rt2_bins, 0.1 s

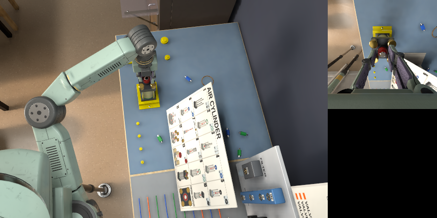R 482 483 1011, 0 -1 -100, 100 -1 0, 31. Base. Camera 466 32 1938, 7 32 -95, 99 -14 2

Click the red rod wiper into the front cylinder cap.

0 128 128 132 128 128 128 171 128 128 128
